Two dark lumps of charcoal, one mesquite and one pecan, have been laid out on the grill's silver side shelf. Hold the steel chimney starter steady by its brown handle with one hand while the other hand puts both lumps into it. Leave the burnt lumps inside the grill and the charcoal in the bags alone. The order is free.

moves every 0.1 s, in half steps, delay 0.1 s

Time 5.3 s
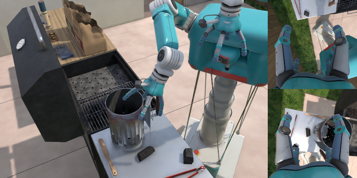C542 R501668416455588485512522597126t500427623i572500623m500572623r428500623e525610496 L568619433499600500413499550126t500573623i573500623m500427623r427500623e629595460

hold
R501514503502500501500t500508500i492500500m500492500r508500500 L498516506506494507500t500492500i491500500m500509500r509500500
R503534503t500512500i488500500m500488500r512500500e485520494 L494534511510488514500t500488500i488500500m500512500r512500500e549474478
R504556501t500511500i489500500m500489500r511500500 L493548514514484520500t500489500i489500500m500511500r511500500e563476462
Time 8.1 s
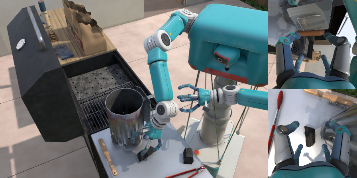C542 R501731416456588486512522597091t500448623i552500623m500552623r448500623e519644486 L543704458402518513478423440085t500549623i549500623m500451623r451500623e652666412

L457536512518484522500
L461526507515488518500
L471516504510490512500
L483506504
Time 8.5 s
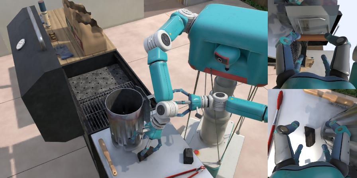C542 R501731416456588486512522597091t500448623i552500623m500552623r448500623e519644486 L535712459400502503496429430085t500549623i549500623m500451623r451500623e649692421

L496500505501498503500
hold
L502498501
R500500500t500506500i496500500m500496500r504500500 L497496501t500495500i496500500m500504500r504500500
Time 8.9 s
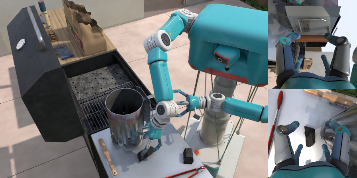C542 R501731416456588486512522597091t500448623i552500623m500552623r448500623e519644486 L534713460400500501499430429085t500549623i549500623m500451623r451500623e648696424

R498514499i495500500m500495500r505500500 L482496502e483494506
R496532499i495500500m500495500r505500500 L465498502t500495500i496500500m500504500r504500500e469494514
R494540498499500502500i495500500m500495500r505500500 L454498502t500495500i495500500m500505500r505500500e465498519
R496540499i495500500m500495500r505500500 L454498502499500502500t500495500i495500500m500505500r505500500e464502521
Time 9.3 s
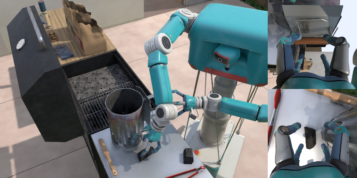C542 R500737416455588486512522597080t500453623i547500623m500547623r453500623e520650485 L527713460400500502499430429075t500544623i545500623m500455623r455500623e643696427

R500532500i495500500m500495500r505500500 L463498501t500495500i495500500m500505500r505500500e470502518
R500524500t500504500i495500500m500495500r505500500 L471498502t500495500i495500500m500505500r505500500e477502515
R500512500i495500500m500495500r505500500 L485496501t500495500i495500500m500505500r505500500
R502504501t500505500i495500500m500495500r505500500 Lt500495500i495500500m500505500r505500500
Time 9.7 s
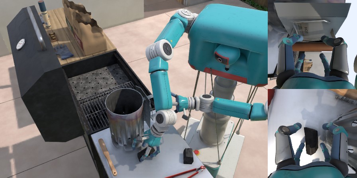C542 R500743415455588486512522597072t500456623i542500623m500542623r458500623e521655484 L520713460400500502499429429064t500538623i540500623m500460623r460500623e638696430

R502500501t500505500i495500500m500495500r505500500 Lt500495500i495500500m500505500r505500500
R501502503t500505500i495500500m500495500r505500500 Lt500494500i494500500m500506500r506500500
Rt500505500i495500500m500495500r505500500 Lt500494500i494500500m500506500r506500500
R499500502t500505500i495500500m500495500r505500500 L501498503t500494500i494500500m500506500r506500500
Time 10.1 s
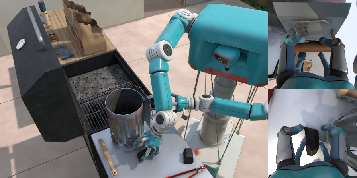C542 R500744416455588485512522597063t500461623i537500623m500537623r463500623e521656484 L520713460400500502499429429053t500532623i535500624m500465624r466500624e638696430

Rt500505500i495500500m500495500r505500500 Lt500494500i494500500m500506500r506500500
Rt500505500i495500500m500495500r499500500 Lt500497500i494500500m500506500r506500500
Rt500505500i495500500m500495500r499500500 Lt500500499i494500500m500506500r506500500
Rt500505500i495500500m500494500 Li494500500m500506500r506500500
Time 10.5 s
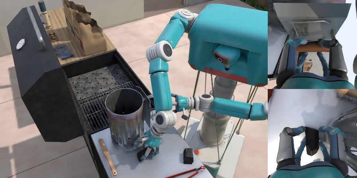C542 R500744416455588486512522597054t500468623i531500623m500535624r463500623e521656484 L521713460400500502499429429041t500528624i528500624m500473624r473500624e638696430

R502500501t500505500i495500500r501500500 Li499500500m500506500r506500500
Rt500505500i495500500m500494499r501500500 Lt500499500i497500499m500502499r502500499
Rt500505500i495500500m500493499 Lt500492498i488500495m500511495r511500495
Rt500505500i495500500 Lt500486495i478500490m500519490r519500490
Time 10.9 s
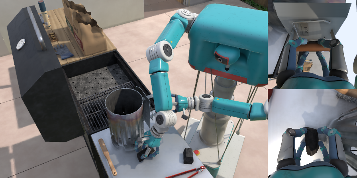C542 R500744416455588486512522597047t500474623i526500623m500534624r462500623e521656484 L520713460400500502499429429038t500527623i527500624m500476623r476500623e638696430

Rt500505500i495500500 Lt500483492i473500486m500524487r525500487
Rt500505500i495500500m500493499r501500500 Lt500485493i474500487r523500488
Rt500500499i495500500 Lt500486494m500522489r522500489
Rt500500499i495500500 Li475500488
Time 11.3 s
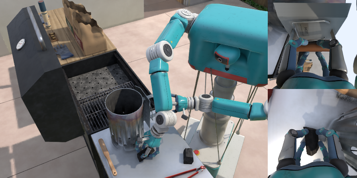C542 R500744416455588486512522597044t500477624i520500623m500534624r462500624e521656484 L520713460400500502499429429033t500524622i525500623m500478622r478500622e638696430

Ri495500500m500498499
Ri495500500
Ri495500500
Ri494500499
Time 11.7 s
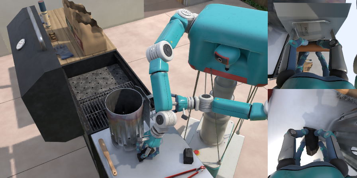C542 R500744416455588486512522597044t500476623i516500623m500534624r462500624e521656484 L520713460400500502499429429033t500524622i525500623m500478622r478500622e638696430

Ri494500500m500499500
Ri498500499m500498499r502500499
Rt500507498i490500495m500488497r512500498
Rt500513495i481500488m500479493r521500494
Rt500517492i475500484m500473490r527500491
Rm500475490
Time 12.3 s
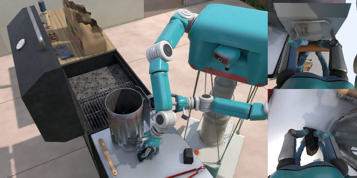C542 R500744416455588486512522597039t500479623i513500623m500531623r463500623e521656484 L521713460400500502499429429033t500524622i525500623m500478622r478500622e638696430

Rt500511494i481500488m500480492r524500492
Rt500504499i495500498m500485494r521500493 L500498500500500500500
Rm500486495r522500492
Rt500502500m500486495r524500492
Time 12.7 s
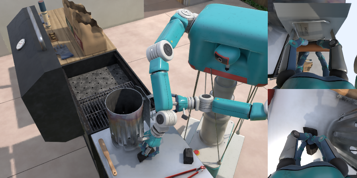C542 R500743415455588485512522597017t500491617i492500612m500521619r465500623e521656484 L521713460400500502499429429033t500524622i525500623m500478622r478500622e638696430

Rt500503499i499500500m500486495r525500491
Rt500503498i499500499r526500490
hold
R501508503
L500496500
Rt500502499
Lt500486494i475499488r522499489
R500498500500500500500 L500498500i475499488r522499489
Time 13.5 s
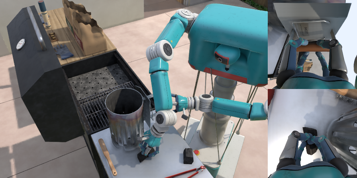C542 R500743415455588485512522597012t500492617i491500611m500517617r465500623e521655484 L521713460400500502499429429033t500524622i525500623m500478622r478500622e638696430

Li475499488r522499489
Rr527500490 Li475499488r522499489
Rm500494498 Li475498488r522498489
Rt500506498i496500500m500495499r512500496 Li475498488r522498489
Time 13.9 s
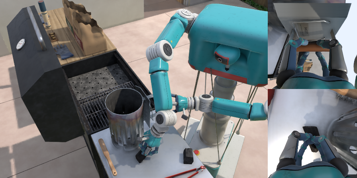C542 R500743415455588485512522597005t500492617i492500611m500510615r483500618e521655484 L521713460400500502499429429033t500524622i525500623m500478622r478500622e638696430

Rt500505499i497500501m500496500r509500498 Li475498488r522498489
Rt500499502i504500506m500504504r500500502 Li475498488r522498489
Rt500495504i509500508m500511506r493500503 Li475498488r522498489
Rt500497505i511500510m500507507r498500504 Li475498488r522498489
Li475498488r522498490
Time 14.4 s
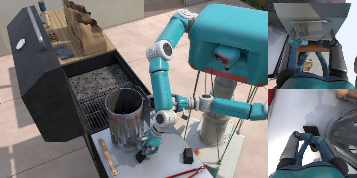C542 R500742415455588485512522597006t500490620i492500615m500510617r481500620e521655484 L521713460400500502499429429033t500524622i525500623m500478622r478500622e638696430

Rt500502502 Li475498488r522498490
Rt500505500i508500505m500503504r504500500 Li475498488r522498490
Rt500506500m500502504r505500500 Li475498488r522498489
Rt500506500r505500500 Li475498488r522498489
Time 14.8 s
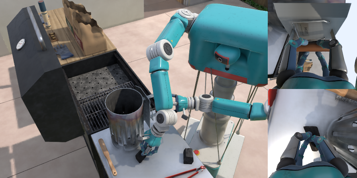C542 R500742415455588485512523597008t500490624i495500618m500511620r480500623e521655484 L521713460400499502499429429033t500524622i525500623m500478622r478500622e638696430

Rt500507499m500501503r505500500 Li475498488r522498489
Rm500500503r506500500 Li475498488r522498489
Rr507500499 Li475498488r522498489
R499506504t500494498i519500504m500505503r503500499 Li475498488r522498489
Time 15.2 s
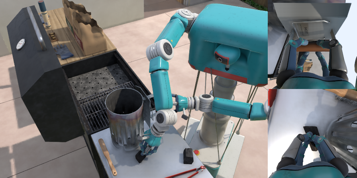C542 R500741415455588485512523597005t500491626i496500619m500510621r483500624e521655484 L521713460400499502499429430033t500524622i525500623m500478622r478500622e638696430

R499498504t500484499i527500504m500516502r494500498 Li475498488r522498489
R499492504t500478497i531500504m500528501r483500497 L497498501i475498488r522498489
R499486504t500477498i535500502m500539498r472500497 L493498502500498500500i475498488r522498489
R499484502501500498500t500473499i533500501m500546495r471500500 L490498505500496500500i475498488r522497489
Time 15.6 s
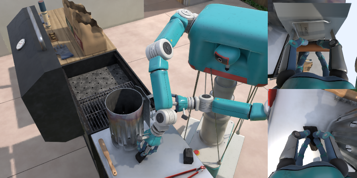C542 R500740415455588485512522597035t500475624i520500623m500524623r476500623e520653484 L520713460400499502499429429033t500524622i525500623m500478622r478500622e637696430

R499486502501498498500t500472499i533500500m500537496r471500500 L485498505500496500500i475497488r522497489
R499488502503496497500t500478500i524500500m500517500r480500501 L480498507500494500500i475497488r522497489
R499492502504494495500m500503502 L476498508500492500500i475497488r522497489
R499496502505494493500m500496503 L475498510500494500500i475497488r522497489
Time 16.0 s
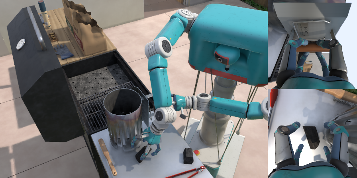C542 R500738416457589486510520597104t500445623i554500624m500562621r446500623e519652485 L517713461400499498502429429033t500524622i525500623m500478622r478500622e634696433

R499496504507494492500m500496502r498500500 L478498509501494498500i475497488r522497489
R499496504507494492500 L480498507501494498500i475497488r522497489
R499498504507492492500 L483498506500496500500i475497488r522497489
R499498504508492490500 L485498505500496500500i475497488r522497489
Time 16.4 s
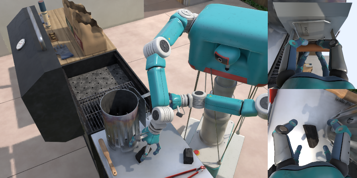C542 R500738416463592489507515599102t500443623i557500623m500558623r443500623e517653486 L513713462400500494505429430033t500524622i525500623m500478622r478500622e630696437

R499496502508492490500 L488498504i475497488r522497489
R499498504508490490500 L490498505500498500500i475497488r522497489
R500498504508490490500 Li475497488m500521490r522497489
R499496504508492490500 Li475497488r522497489
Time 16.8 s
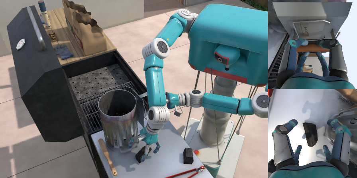C542 R500738417469595492501509600102t500443623i557500623m500558623r443500623e516655486 L511713463400500491506429430033t500524622i525500623m500478622r478500622e628696439

R499496502508492490500 Li475497488r522497489
R501498503507492492500 Li475497488r522497489
R501498503507494494500 Li475497488r522497489
R501496503507494494500 Li475497488r522497489
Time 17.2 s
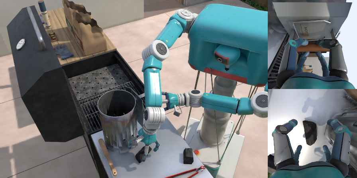C542 R499738417477597496495503600102t500443623i557500623m500558623r443500623e517658486 L510713463400500491507429430033t500524622i525500623m500478622r478500622e628696439

R501496503507494494500 Li475497488r522497489
Li475497488r522497489
R500496500501498498500 Li475497488r522496489
R500496500501498498500 Li475496488r522496489
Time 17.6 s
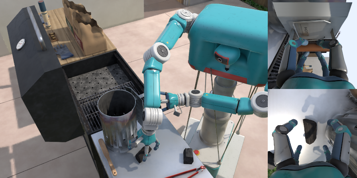C542 R499738417481598499492499600102t500443623i557500623m500558623r443500623e518660486 L510713463400500491506429430033t500524622i525500623m500478622r478500622e628696439

Li475496488r522496489
Li475496488r522496489
Li475496488r522496489
Li475496488r522496489
R502504501t500505500i496500500m500495500r505500500 Li475496488m500522489r522496489
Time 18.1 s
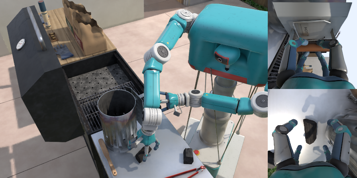C542 R499738417482598499491499600102t500443623i557500623m500558623r443500623e518661485 L510713463400500491506429430033t500524622i525500623m500478622r478500622e628696439

R502516501 Li475496488r522496489
R501528503i496500500m500495500 Li475496488r522496489
R501530503t500502500i496500500m500495500r505500500 Li475496488r522496489
R502526501i495500500m500495500r505500500 Li475496488r522496489
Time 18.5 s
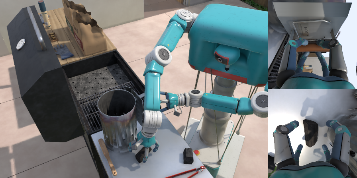C542 R499743417482598500491499600093t500447623i554500623m500553623r447500623e519664485 L510713463400500491506429430033t500524622i525500623m500478622r478500622e628696439

R502522501t500501500m500495500r505500500 Li475496488r522496489
R502514501t500503500i495500500m500495500r505500500 Li475496488r522496489
Rt500503500i495500500m500495500r505500500 Li475496488r522496489
Rt500504500i495500500m500495500r505500500 Li475496488r522496489
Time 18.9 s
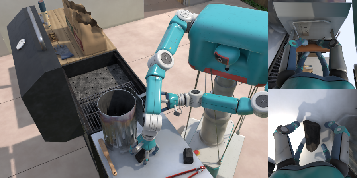C542 R500747417482598499491499600085t500449623i549500623m500548623r452500623e522669484 L510713463400500491506429430033t500524622i525500623m500478622r478500622e628696439

Rt500503500i495500500m500495500r505500500 Li475496488r522496489
Rt500503500i495500500m500495500r505500500 Li475496488r522496489
Rt500504500i495500500m500495500r505500500 Li475496488r522496489
Rt500504500i495500500m500495500r505500500 Li475496488r522496489
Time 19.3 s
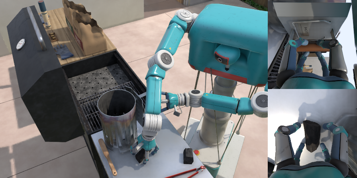C542 R500747417482598500491499600075t500453623i543500623m500542623r458500623e522669484 L510713463400500492506429430033t500524622i525500623m500478622r478500622e628696439

Rt500504500i495500500m500495500r505500500 Li475496488r522496489
Rt500505500i495500500m500495500r505500500 Li475496488r522496489
Rt500505500i495500500m500495500r505500500 Li475496488r522496489
Rt500505500i495500500m500495500r505500500 Li475496488r522496489
